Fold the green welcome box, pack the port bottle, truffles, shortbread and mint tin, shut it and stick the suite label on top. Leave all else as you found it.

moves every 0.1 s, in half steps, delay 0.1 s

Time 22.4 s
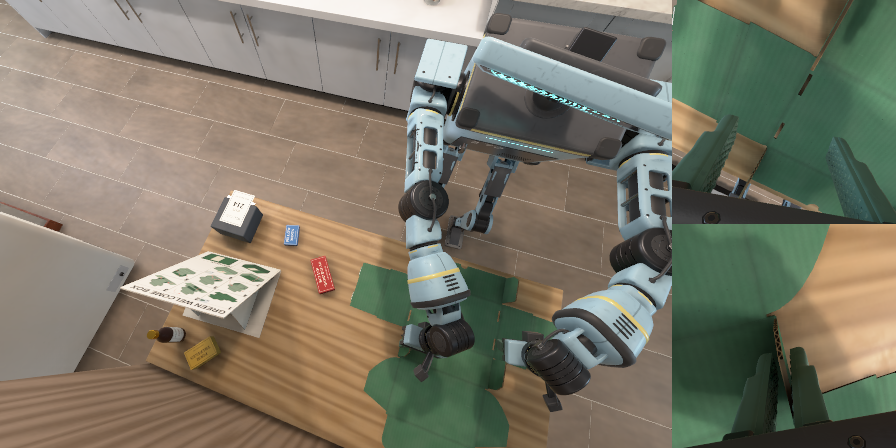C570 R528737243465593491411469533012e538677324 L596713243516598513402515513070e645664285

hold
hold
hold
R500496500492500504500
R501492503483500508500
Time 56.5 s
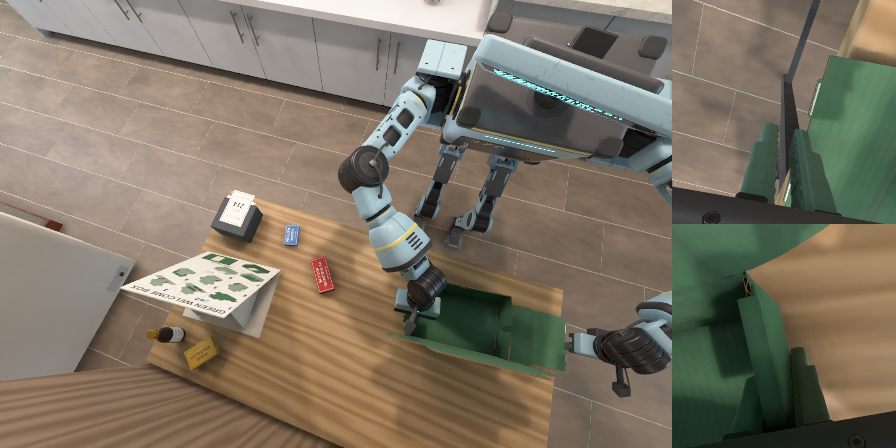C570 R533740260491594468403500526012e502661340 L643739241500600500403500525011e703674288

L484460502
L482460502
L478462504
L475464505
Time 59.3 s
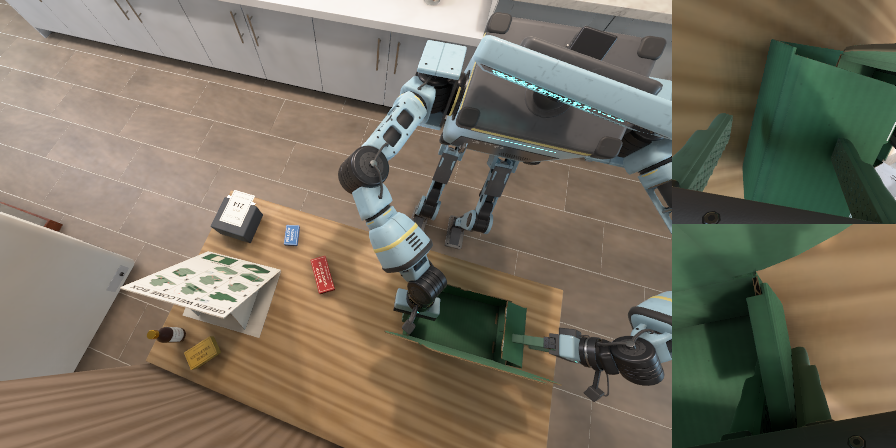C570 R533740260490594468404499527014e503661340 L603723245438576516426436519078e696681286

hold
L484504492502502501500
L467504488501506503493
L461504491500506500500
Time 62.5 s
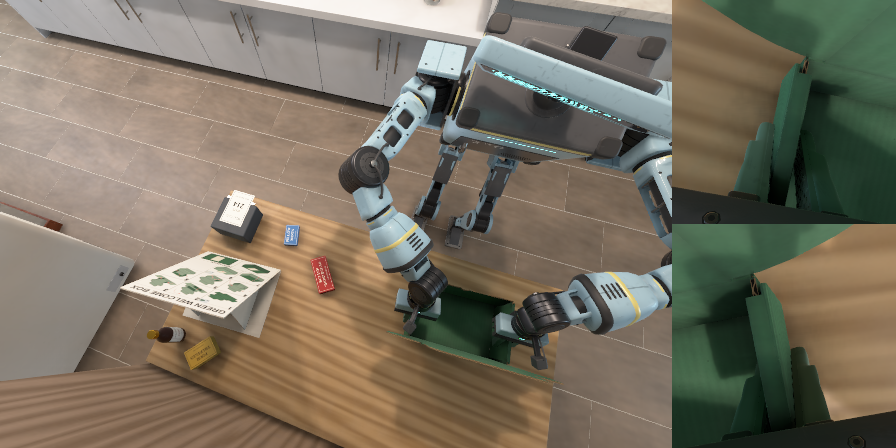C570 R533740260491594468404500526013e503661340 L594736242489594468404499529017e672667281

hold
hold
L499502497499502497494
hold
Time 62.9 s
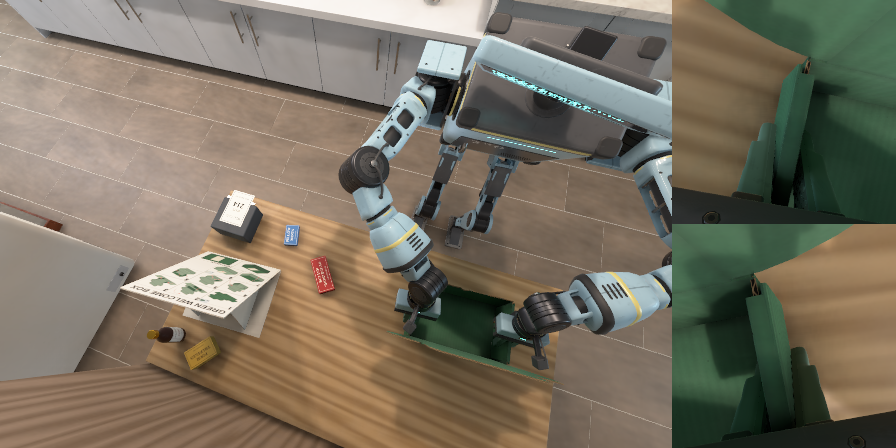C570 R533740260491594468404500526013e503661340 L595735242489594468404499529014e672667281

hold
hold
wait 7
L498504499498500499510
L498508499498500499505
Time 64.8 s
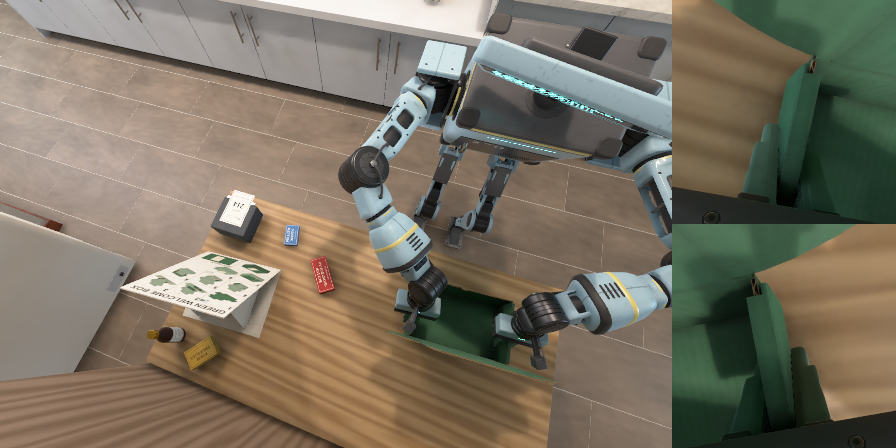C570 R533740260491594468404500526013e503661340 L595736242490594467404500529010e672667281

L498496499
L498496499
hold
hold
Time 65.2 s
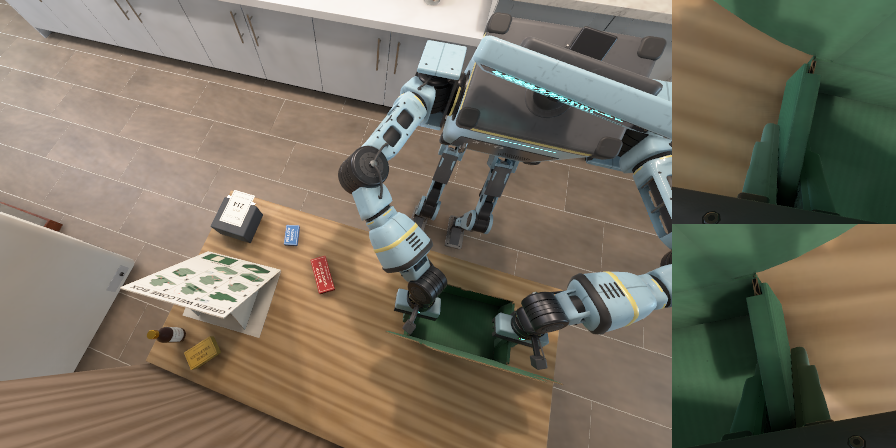C570 R533740260491594468404500526013e503661340 L595736242491594467404501529010e671667281

L500506500
L500514500
L500520500
L497526501
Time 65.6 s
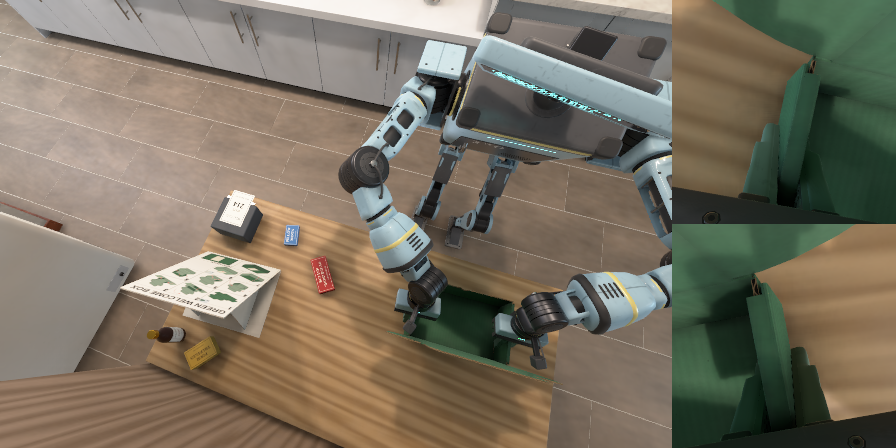C570 R533740260491594468404500526013e503661340 L595737242491594467404501529010e671667281

L499534502
L499540502
L499542502
L499542502502502501503
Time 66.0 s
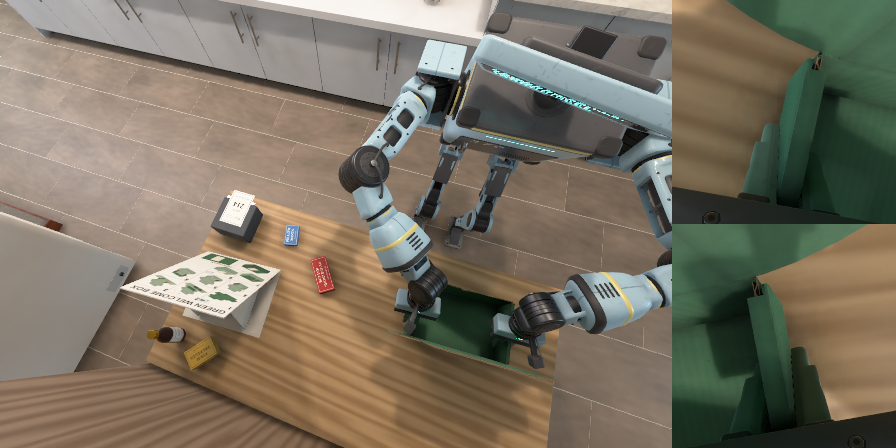C570 R533740260491594468404500526013e503661340 L595739242491594466404501528010e671669281

L499542502503502502495
L502542501502502501497
L500542500500502500500
hold
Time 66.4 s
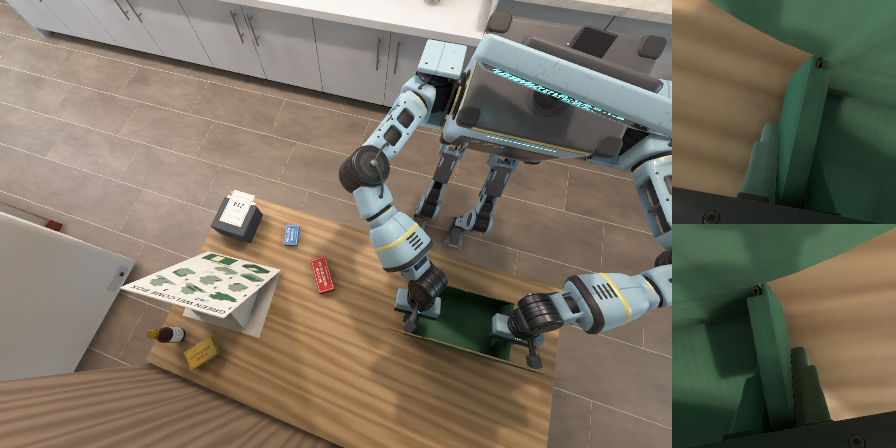C570 R533740260491594468404499526013e503661340 L595740242491594467404501529011e671670281

L500542500
hold
hold
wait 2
R494502501497502501500 L501514498497502501503
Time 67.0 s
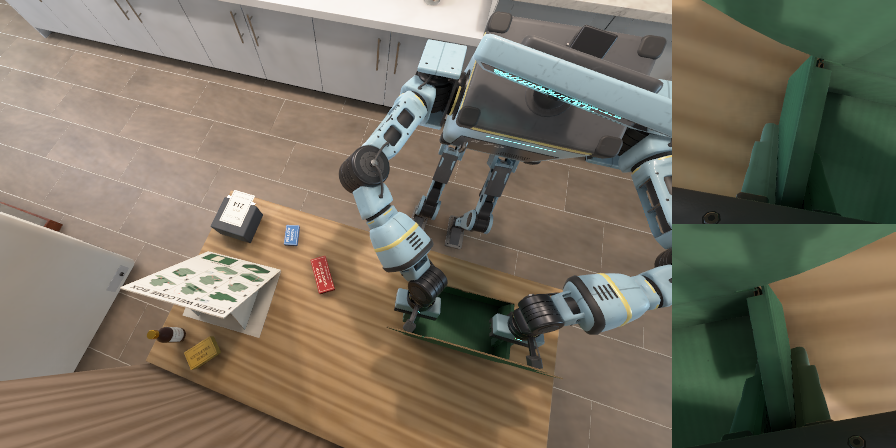C570 R533740260491594468404499526013e503661340 L595741242490594468404500529011e671670281

R492488504497506501523 L501484498497502501526
R491452506 L502446501e513466502
R499416509498502499530 L503414507496500502520e517450504
R504406519501500498500 L508406517502500501500e516446506
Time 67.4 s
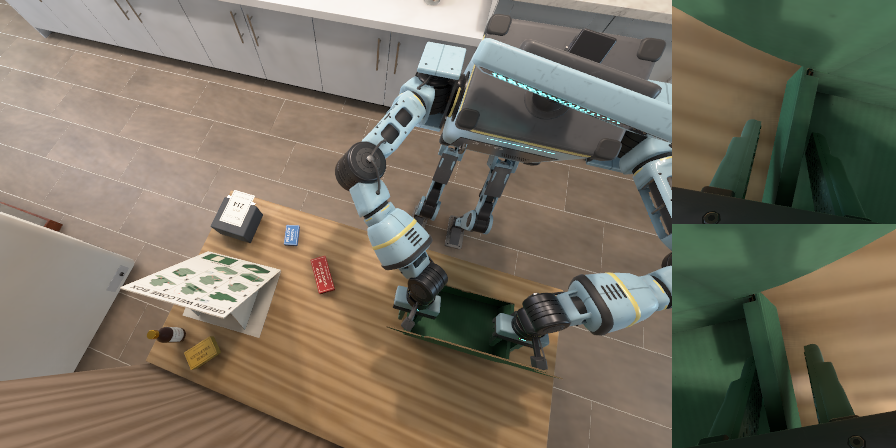C570 R532733261490594468404500529039e501658341 L595733242490594468404500530043e672667281

R503414531506500499503 L514414526507500497503e520454506
R500430550517500497500e491474513 L526430544515500496500e526462508
R497444573526500493500e478468533 L540444563524500492500
R497452587530500491500 L550452572530500491500
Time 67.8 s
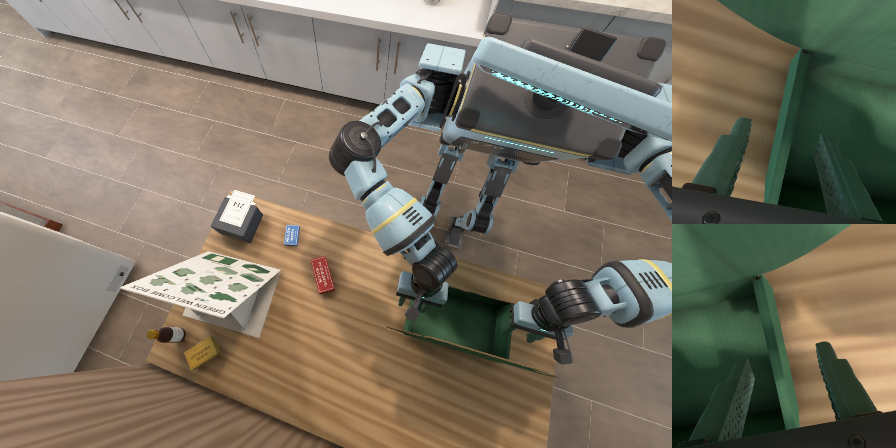C570 R533716270492597476404499529049e498649347 L599716250492597475404500529051e677656283

R498456585530500491500 L547456570530500491500
R498482557521500494500 L530480544521500494500
R498494518 L510494514
hold
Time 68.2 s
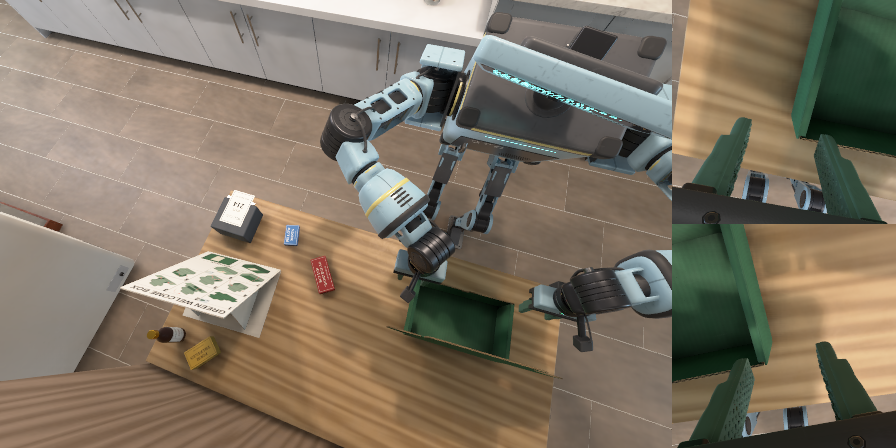C570 R533708284497599490404500529049e493644354 L607708262496600491404499529051e684652284

L500502500501500498500
hold
L507500504
L538496518503502499500
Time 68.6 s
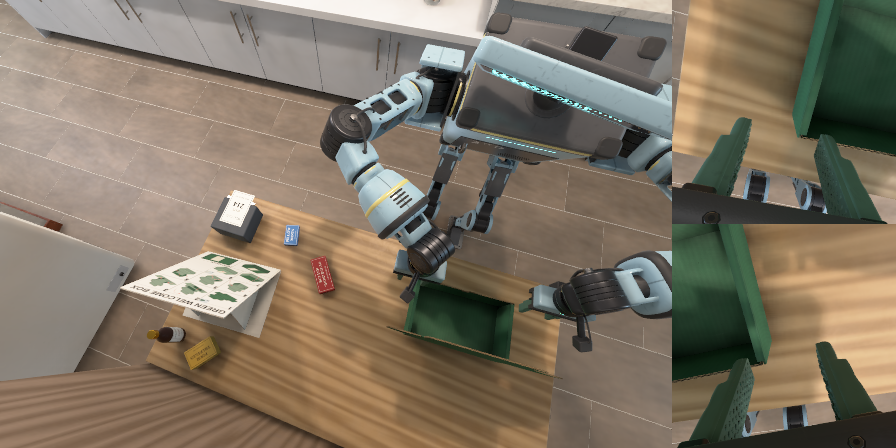C570 R533709284497600491404500529049e493644354 L607708262497600492404500529051e684652284

L573492534506502499500
L590492541506502499500
L592492542504502498500
R500500500 L592492542504502498500
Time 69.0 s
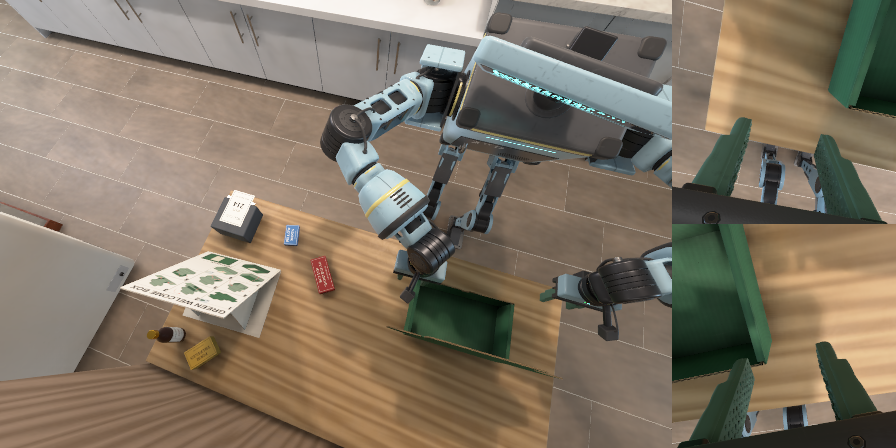C570 R533709284497600491404500529049e493644353 L623707269497600495405499531051e697653288

L591490544504502498500
L591490544504502498500
L590492541504502498500e582512554
L592492542505502496500e578514559
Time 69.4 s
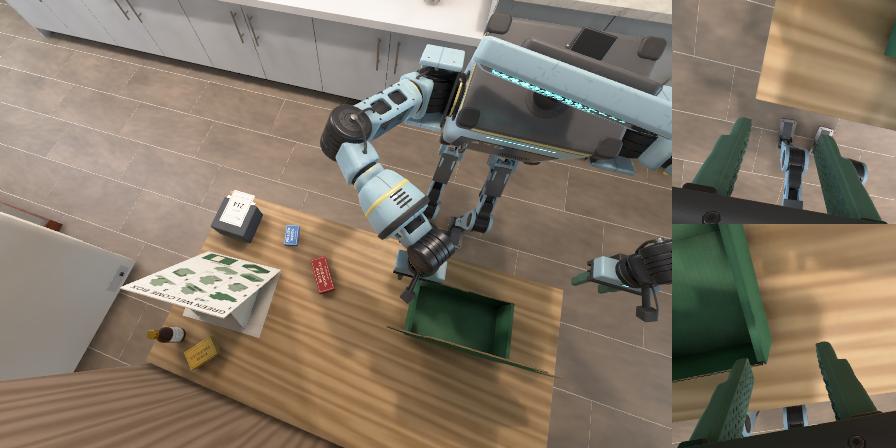C570 R533709284497600491404500529049e493644353 L643705279498600497405500532051e716655297

L586492541507502497500e568514560
L551494524e540514537
L516498508e512508511
L500502500501502498500
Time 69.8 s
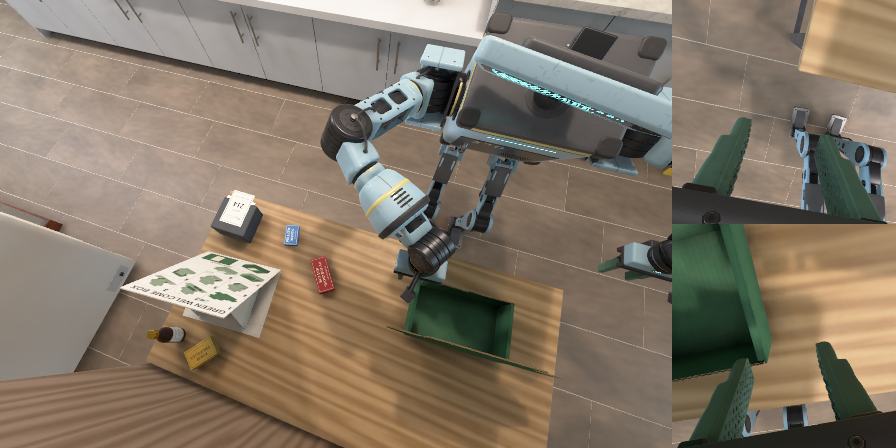C570 R533708285497600491404500529049e493644353 L657703285499600500406499533051e730658308

hold
hold
hold
hold
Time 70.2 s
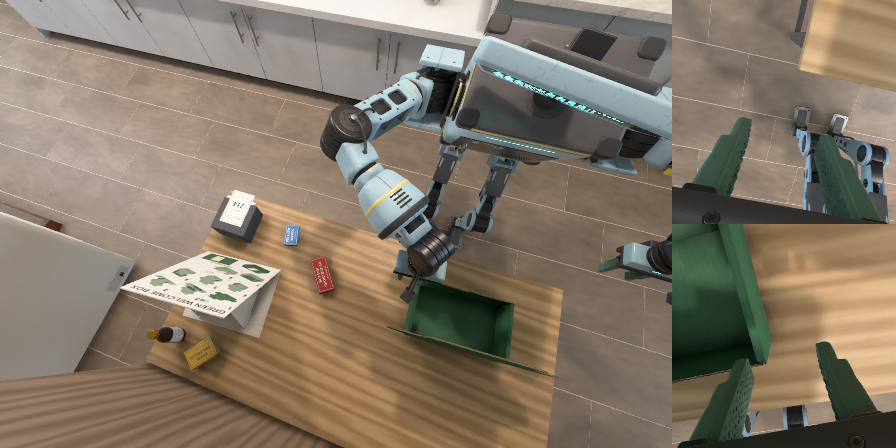C570 R533709284497600491404500529049e493644353 L657703285500600500406500534051e730658308

L500500500
L502500501
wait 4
B499498502
B498495505
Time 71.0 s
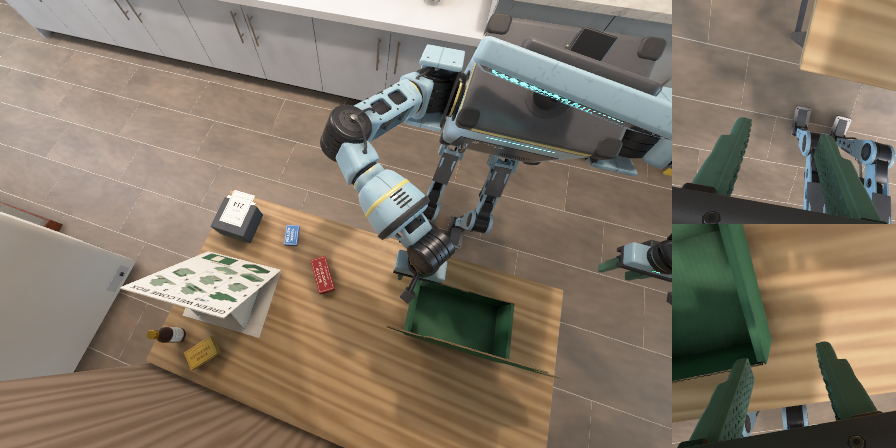C570 R533709284497600491404500529049e493644353 L658703285500600500406500534051e730658308

B497492508
B496490510
B495488512
B494486515
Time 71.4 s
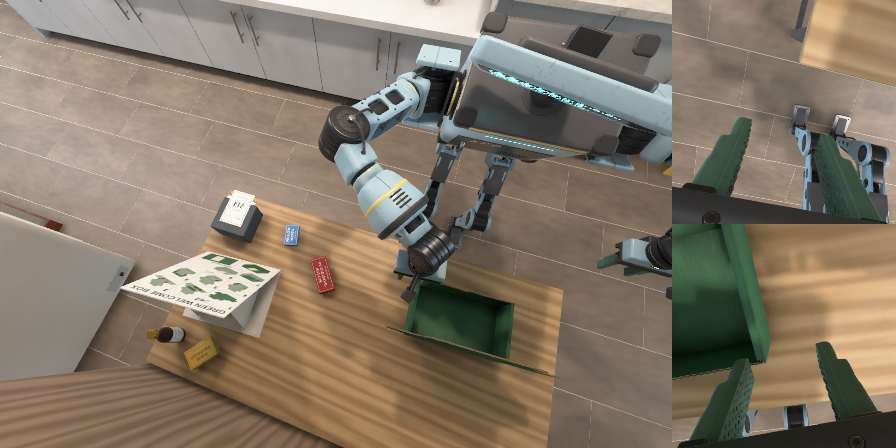C570 R533709285497600491404500527049e492644353 L658703288500600500405500532051e730658313

B493484517
B492481520
B491479522
B491477524
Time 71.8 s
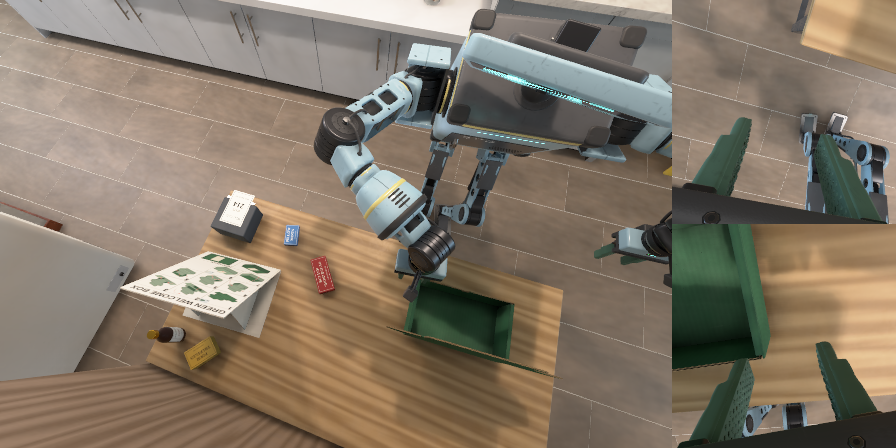C570 R533709286498600491402500522049e489644352 L658703296500600500404500527051e729658324

B490475526
B489473528
B489471530
B488470532
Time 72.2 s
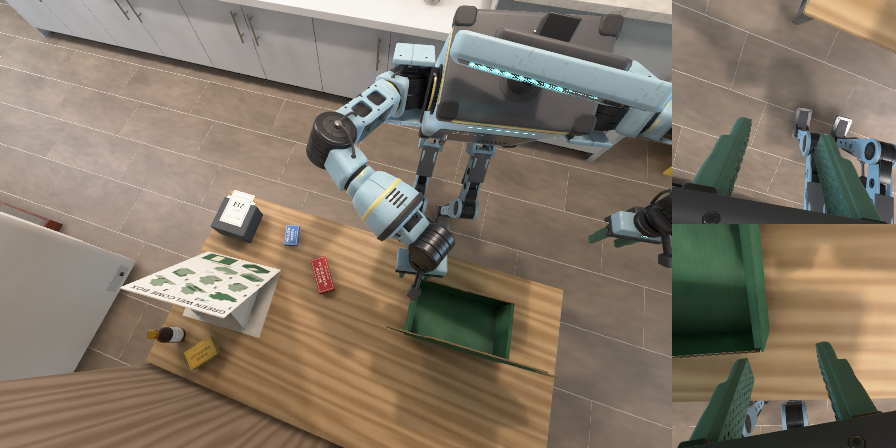C570 R534709287498600491401500515049e485644349 L657703305500600500402500521051e726658341

B487468533
B487467534
B487465536
B486464538
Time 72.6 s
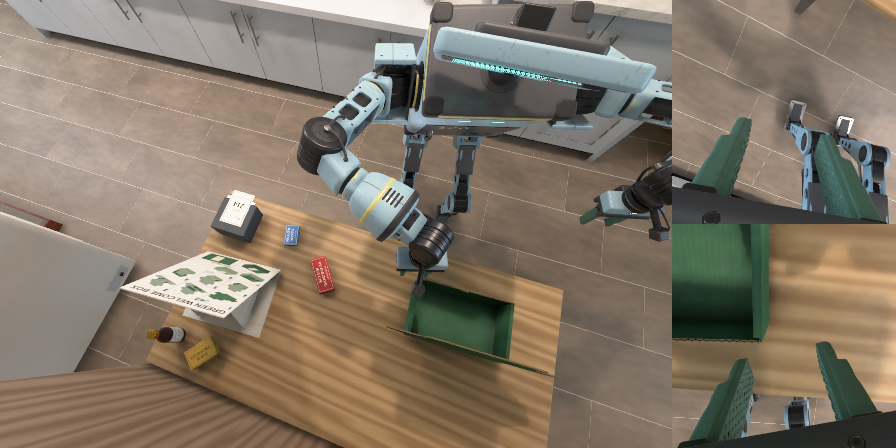C570 R535709289499600491400500504049e479644346 L655703321500600500400500510051e720658361

B485463539
B485462539
B485461540
B485461541
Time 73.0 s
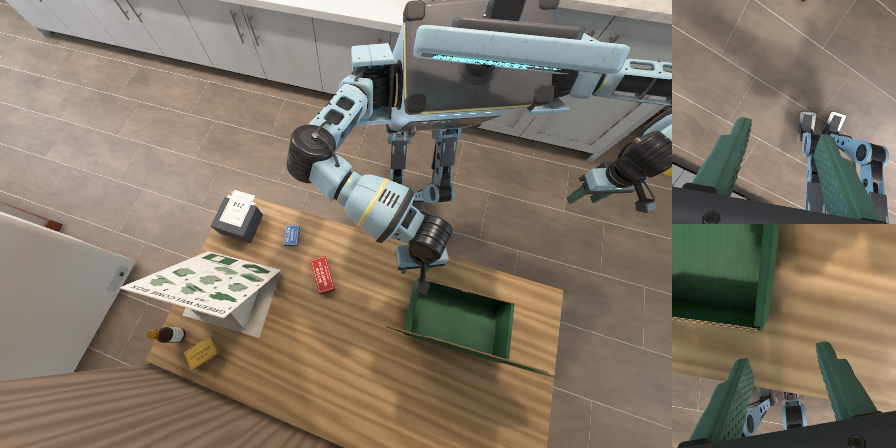C570 R535709291500600491400500492049e473644341 L651703338500600500400500498051e711658385

B485460542
B485460542
B484460542
B484460542
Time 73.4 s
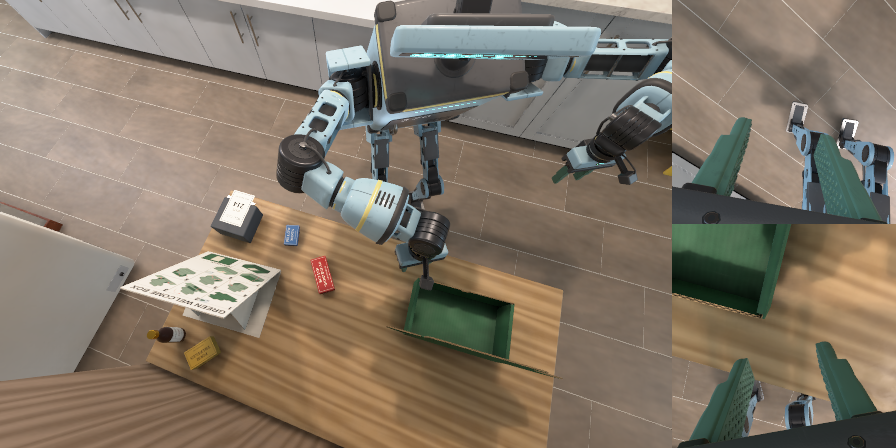C570 R535709293501600491402500481049e468644335 L646703352500600500401500487051e698658409

B484459541
B485459541
B485460541
B485461541
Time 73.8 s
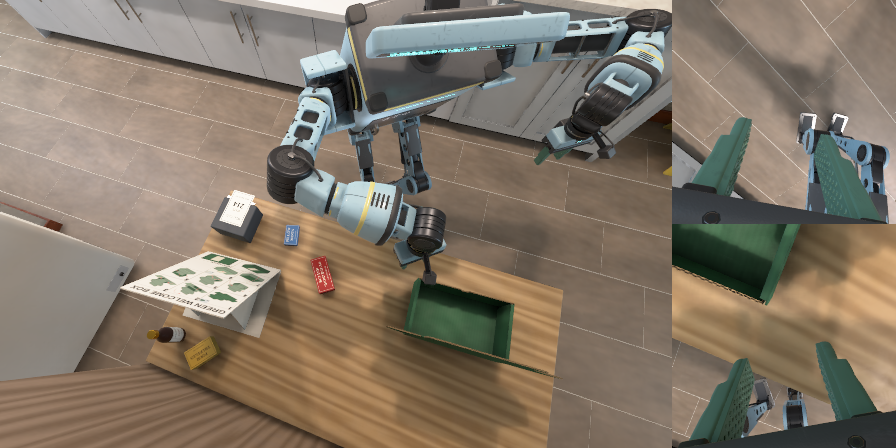C570 R535709296502600491405500469049e463644329 L637703368500600500403500474051e681658431

B485462540
B485463539
B486464538
B486465536
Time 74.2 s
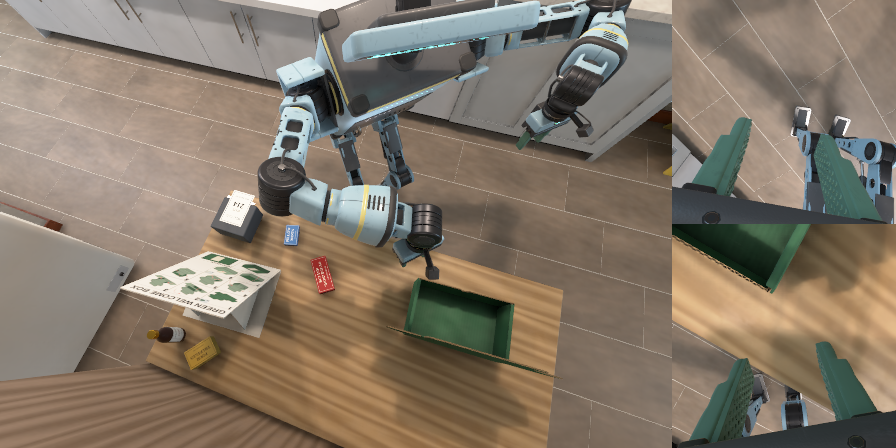C570 R535709298504600492410500456049e459644322 L625703384500600500408500461051e663658451

B487466535
B487468534
B488469532
B488471530
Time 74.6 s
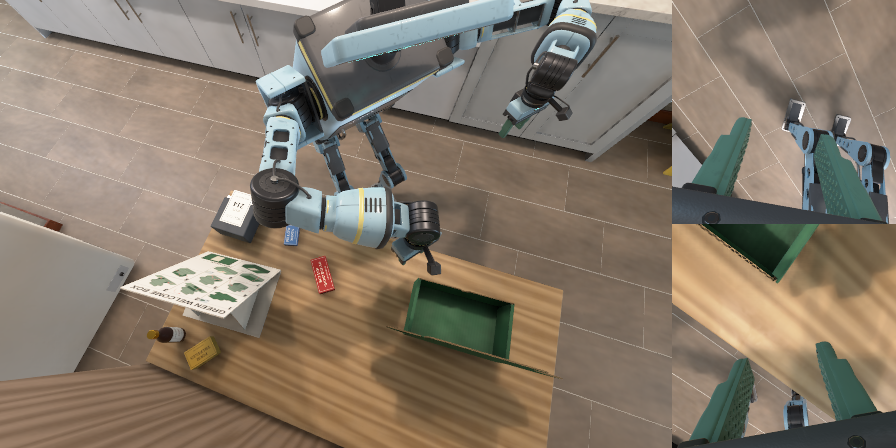C570 R534709300504600492415500448049e456644316 L616703394500600500412500452051e645658466

B489472529
B490474527
B491476525
B491478523
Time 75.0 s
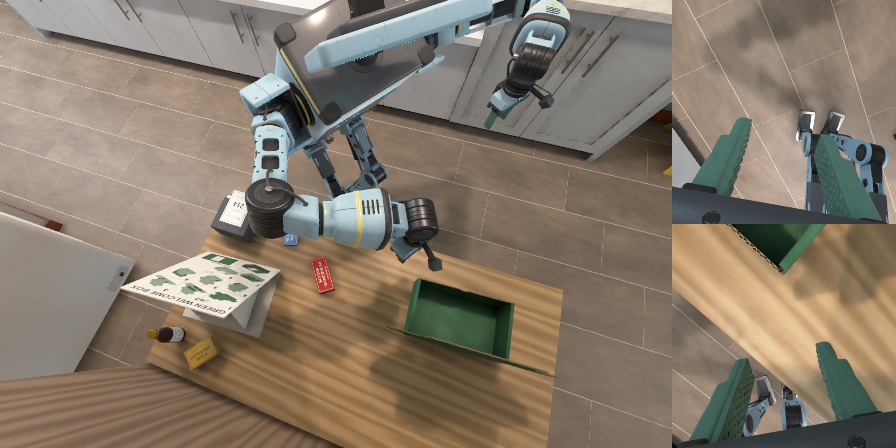C570 R534709302505600493421500439049e455644310 L605703404500600500417500444051e630658476

B492481521
B493483518
B494485515
B494487513
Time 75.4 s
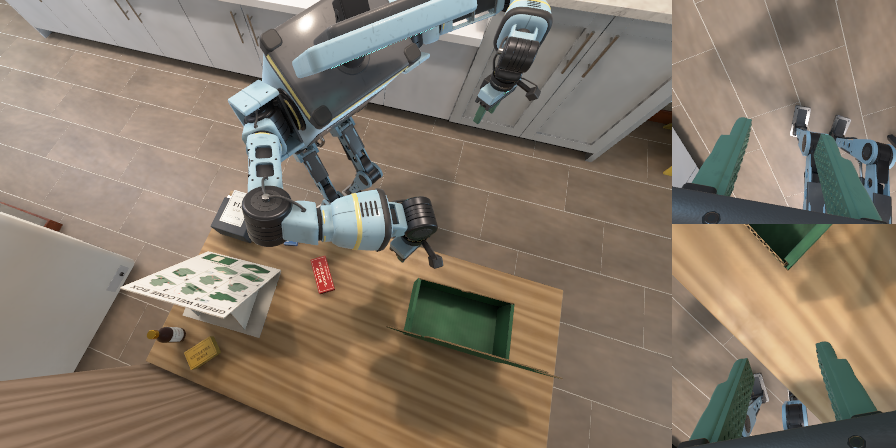C570 R533709303506600493424500435049e454644306 L599703409500600500421500439051e618658483

B495490511
B497492509
B498494506
B499497503
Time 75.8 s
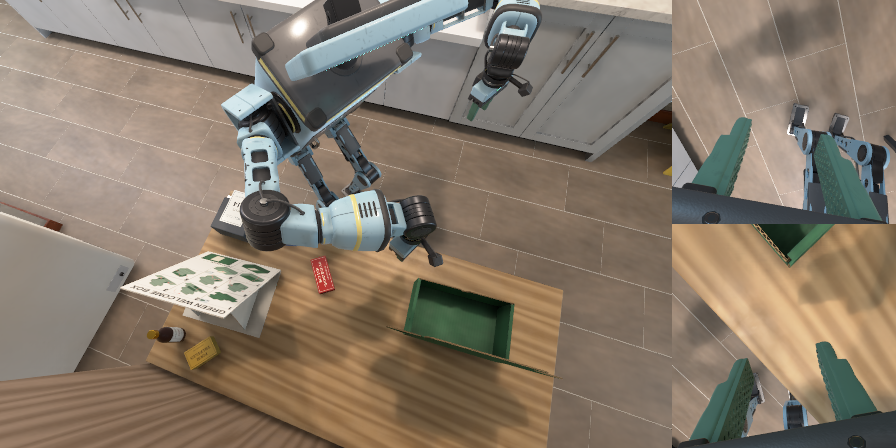C570 R533709304506600493427500432049e453644304 L594703412500600500423500436051e611658487

hold
hold
hold
hold
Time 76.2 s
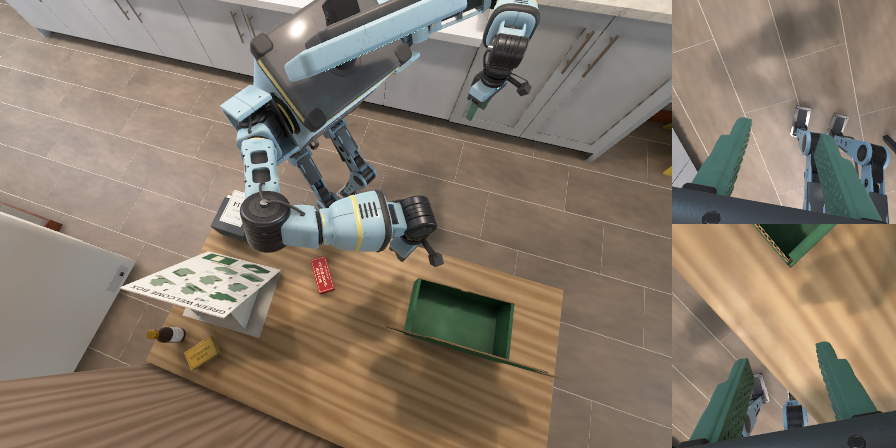C570 R533709304506600493427500431049e453644304 L594703413500600500424500435051e610658487

hold
R501490496501532491503
R502480489501564481504
R496468485501574477500
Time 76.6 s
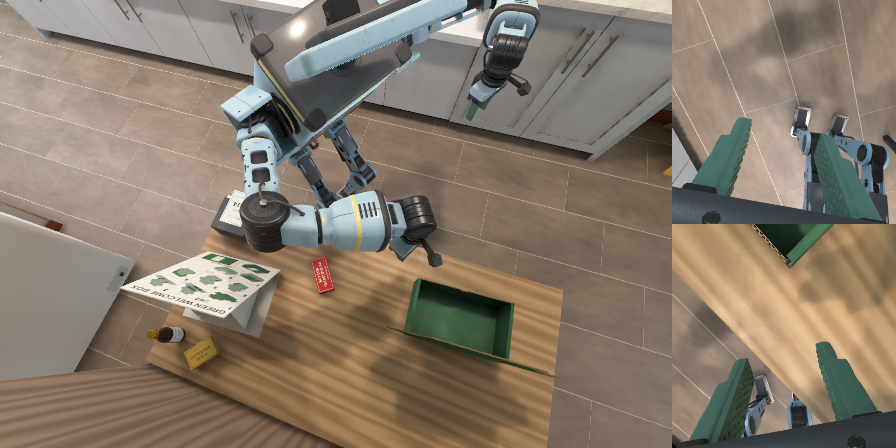C570 R533709303507600493425500433049e452643303 L594703413500600500424500435051e610658487

R488462482502572475500e456476502
R480458479503572471500e443474503
R471454478504570469504e432486501
R460452478507568468500e422508494
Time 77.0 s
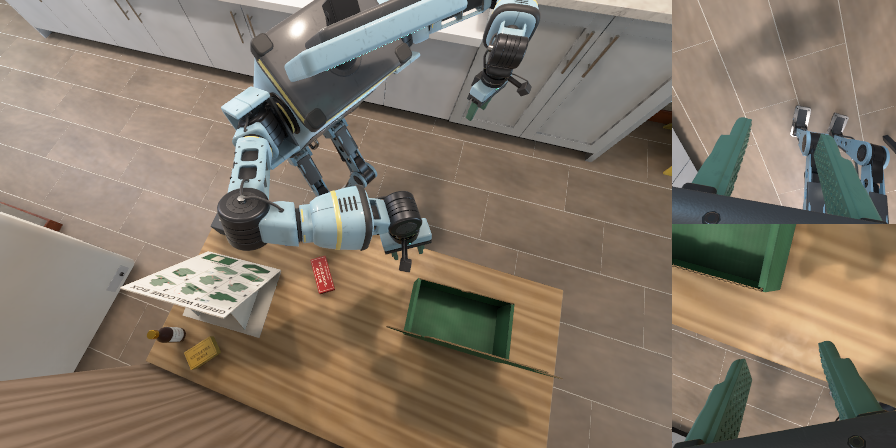C570 R531700299521597486403520489053e442639304 L594703413500600500424500435051e610658487

R451450479508568467500e415520494
R438448481509568465500e407534496
R429450484512566465504e399542500
R416450485516564462500e393550508
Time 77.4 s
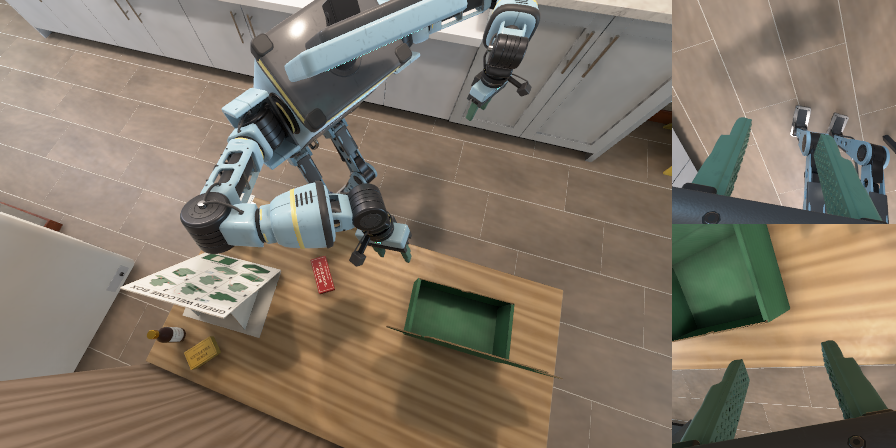C570 R520689295535590476418543538057e423643303 L594703413500600500424500435051e610659487

R407454488516560462500e388552519
R397458492518558462500e385556532
R391460497518556462503e386558544
R389466500520552463500
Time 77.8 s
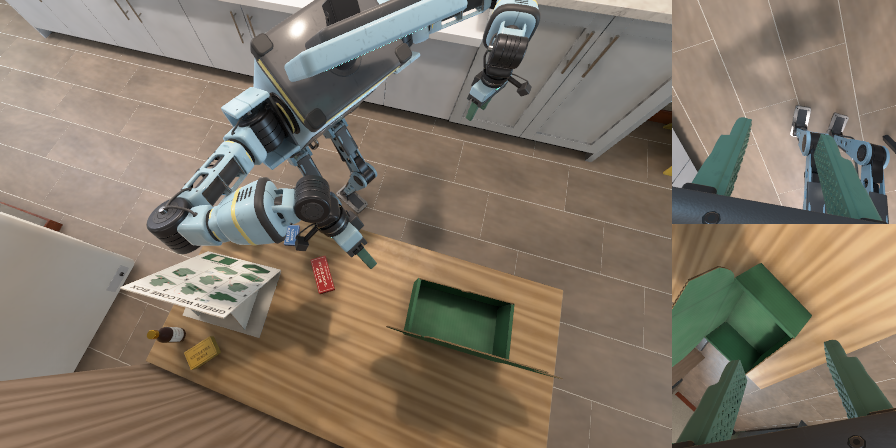C570 R499679293548581466460554574061e399654307 L594703413500600500424500435051e610658487

R388472502522546464500
R387474504522544467500
R385480507524542468503e412562585
R385484510524538468500e417558599
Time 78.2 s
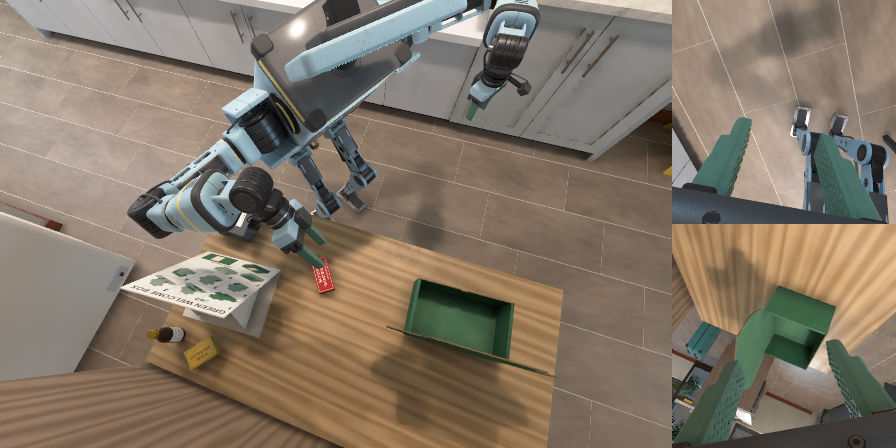C570 R474672294555572458505547588064e376668322 L594703413500600500424500435051e610659487

R384488509524536471500
R384490509524534471500
R384490509526534469503e456550610
R384494509527534470500
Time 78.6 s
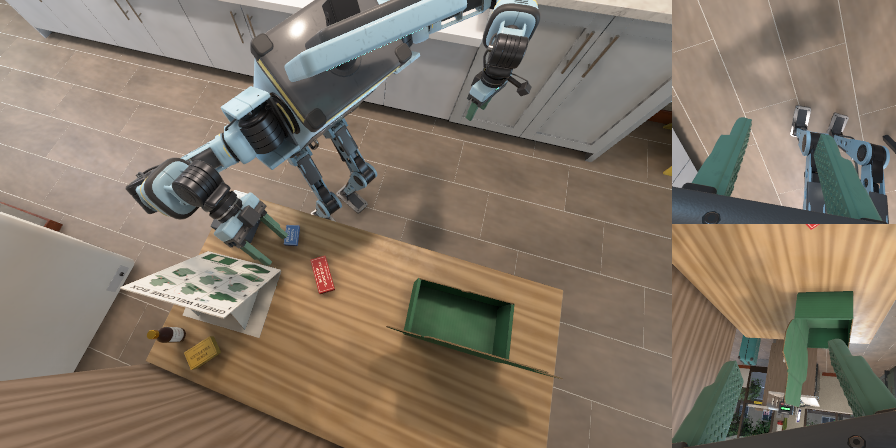C570 R449669296560566454539525588067e361681345 L594703413500600500424500435051e610658487

R384498509526534472500
R384502509528534473500
R382504508529532471503e496536574
R382506508532532471500e499530562
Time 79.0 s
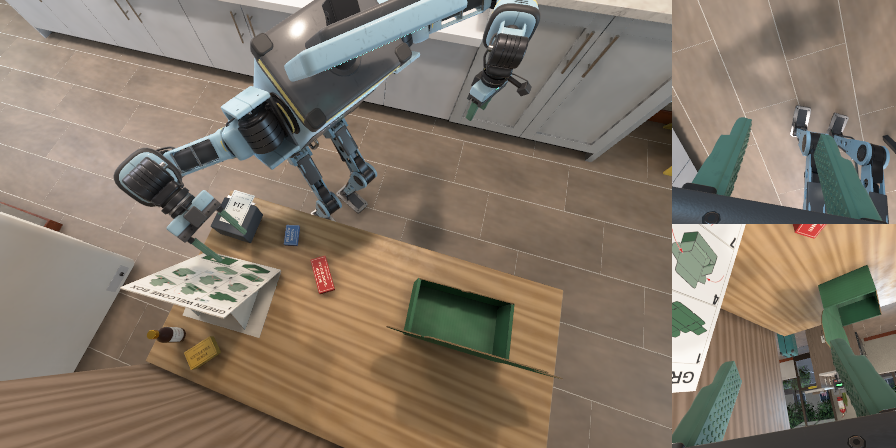C570 R426669299562562451561500579070e356691367 L594703413500600500424500435051e610658487

R381510505532534471500e502520552
R384514502533534472500
R383518499536536471503
R382522496540538469500e497488534
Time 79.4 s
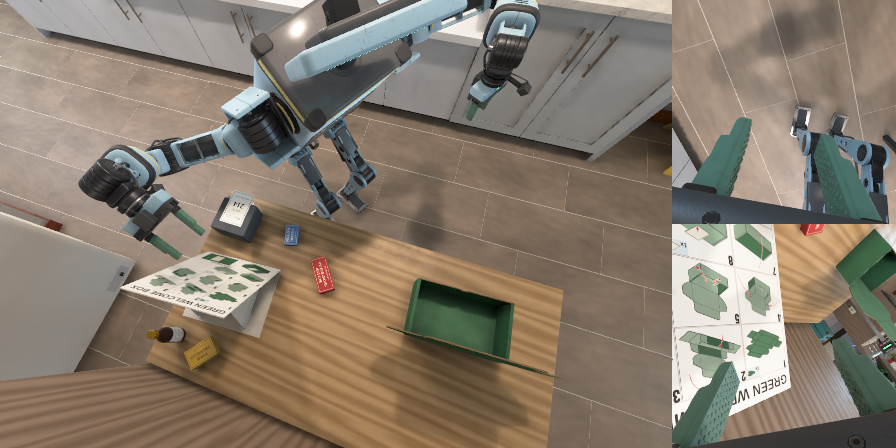C570 R397671301564558449576464554073e356696380 L594703413500600500424500435051e610658487

R385526493541540467500e496482521
R387532485546542468500e494476513
R391536480548546467503e492468504
R401540472549548466500e491464492
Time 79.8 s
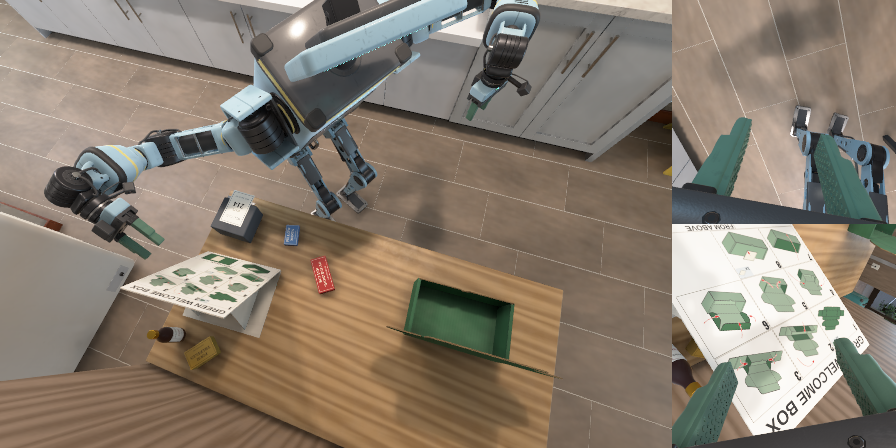C570 R371676300564558449573433515076e355692385 L594703413500600500424500435051e610658487

R411544464551548467500e491460477
R426548456553550468500e494464469
R441550451553552468500e496468463
R457550445553552468500e498472456
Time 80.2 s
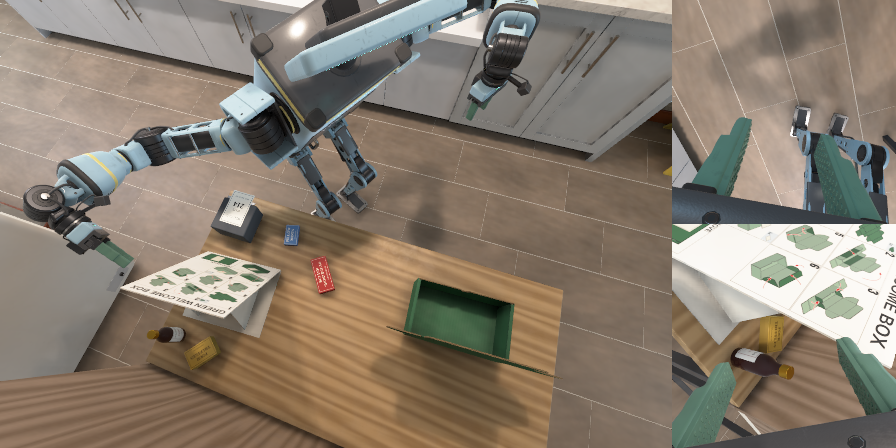C570 R353684294562560449552420470079e353684381 L594703413500600500424500435051e610658487

R468550440552554470500e500474450
R482552437550554471500e503480449
R494552436549554470500
R507550435549556470500
